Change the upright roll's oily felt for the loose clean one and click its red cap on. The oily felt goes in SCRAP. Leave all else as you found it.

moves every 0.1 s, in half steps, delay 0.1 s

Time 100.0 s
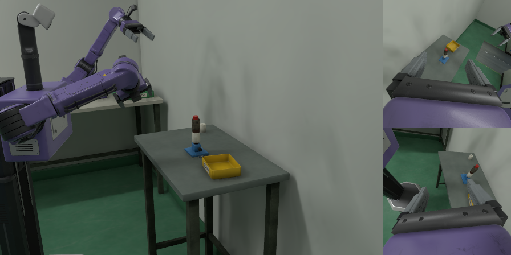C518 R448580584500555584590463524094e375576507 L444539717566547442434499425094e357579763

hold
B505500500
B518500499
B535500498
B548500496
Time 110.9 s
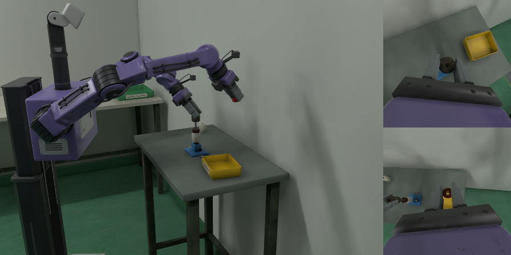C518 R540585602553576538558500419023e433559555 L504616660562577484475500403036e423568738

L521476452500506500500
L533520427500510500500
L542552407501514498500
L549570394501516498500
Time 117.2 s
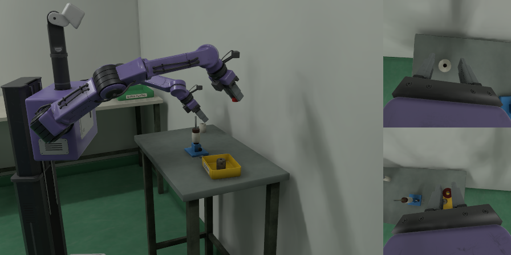C518 R540585602553576538558500419023e433559555 L513644734559579516527499404058e405586758

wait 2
L501510498
L501524498
L501542496
L500554494
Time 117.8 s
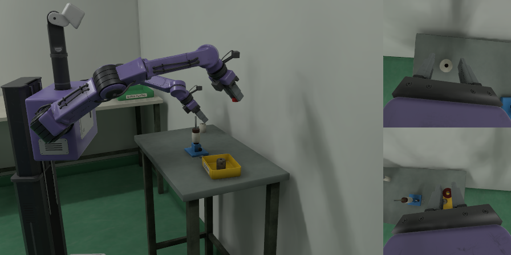C518 R540585602553576538558500419023e433559555 L513645734559579516527500404058e405587758

L499552496
L499544497
L500526500503500499500
hold
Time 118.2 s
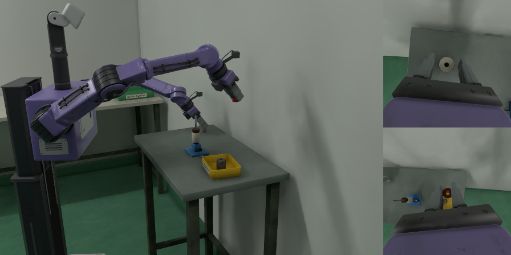C518 R540585602553576538558500419023e433559555 L513653733559579516527500404058e406588758

hold
hold
hold
L500500500500500500471
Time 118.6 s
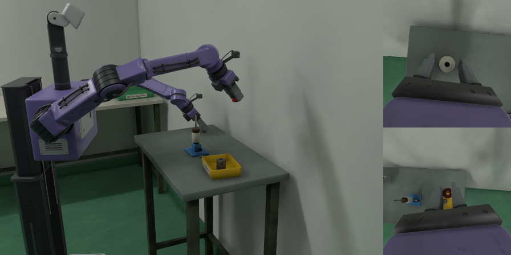C518 R540585602553576538558500419023e433559555 L513655733559579517527501404058e407589758

hold
hold
hold
hold
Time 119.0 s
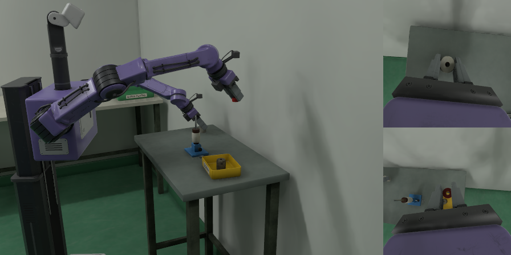C518 R540585602553576538558500419023e433559555 L513655733559579517527501404032e407589758

hold
L500500500500500500496
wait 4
L501486498
L499468496500502500500
L498440476500506500500
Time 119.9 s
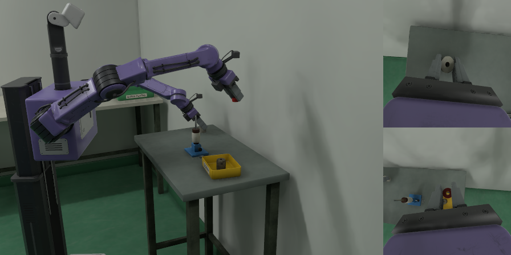C518 R540585602553576538558500419023e433559555 L513655733559579517527501404029e407589758

L493418455500512500500
L491404431500516500500
L489396418500520500500
L488396409499522502500
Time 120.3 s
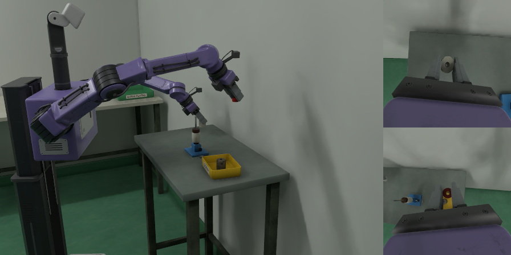C518 R540585602553576538558500419023e433559555 L512644728560578514522501403029e406586758

L490396405499524502500e509470488
L488400402499524502500e514468484
L486404397498524499500
L485412388498524499500
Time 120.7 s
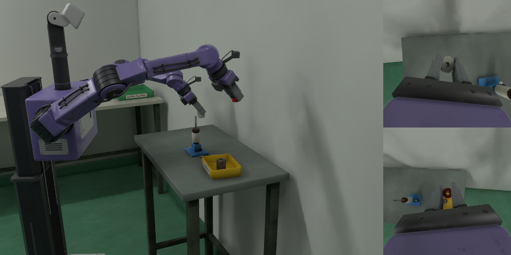C518 R540585602553576538558500419023e433559555 L511628714561579507511500401029e407581756

L485420382500524500500
L483432375500526500500
L483444371500526500500
L482460366500526500500
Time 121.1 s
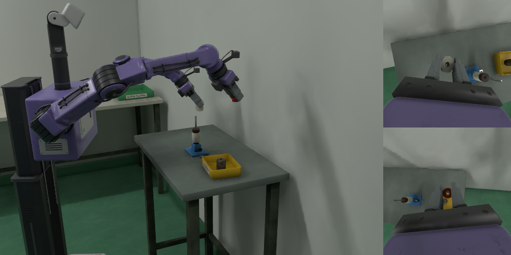C518 R540585602553576538558500419023e433558555 L508615696562579499498500400029e411574751

L481472364500526500500
L481484364500524500500
L482494368498522499500
L484500392498518499500
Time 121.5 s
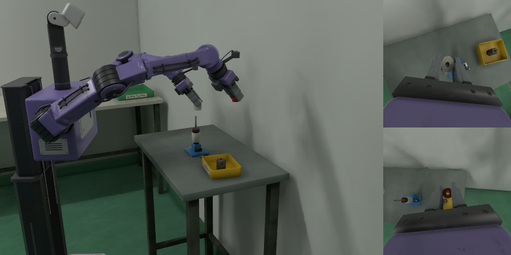C518 R540585602553576538558500419023e433558555 L506610675561579491484501401029e417568744

L489502419498514499500
L493500455
hold
hold
